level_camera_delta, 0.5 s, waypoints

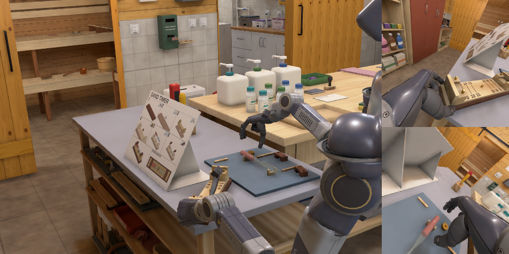R 207 595 1645, -20 97 14, -68 -24 69, 69, tips 15 5 125, 24 89 126, 7 89 126, -10 40 66, -21 39 59. L -11 667 1221, 24 64 73, 95 0 -32, 34, tips 15 -13 124, 16 -80 125, 6 -43 65, -10 -41 58, -21 -40 53. Base. Camera 1494, -1 31 95, 100 5 0

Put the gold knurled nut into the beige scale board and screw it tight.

R505529564484511480501t500500500i500500500m500501500r500500500l500500500 L500500500500500500485t501478497i502521497m500499497r500499499l500498498 B500500500
